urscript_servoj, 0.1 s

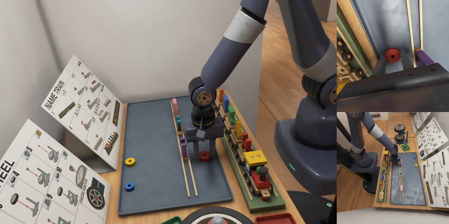R joints 1 35 110 0 35 87, 416 -5 22, 0 0 -100, 100 5 0, 37. Torso joints 448. Base. Camera 518 661 601, -1 -85 -52, -99 7 -10
servoj([0.0125, 0.6140, 1.9119, -0.0072, 0.6112, 1.5131])
rq_move(169)
set_torso([0.448])
set_base([0.000, 0.000, 0.0000])

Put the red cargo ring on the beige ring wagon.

servoj([0.0421, 0.5447, 1.9146, -0.0061, 0.6768, 1.4823])
rq_move(192)
set_base([0.000, 0.000, -0.0003])
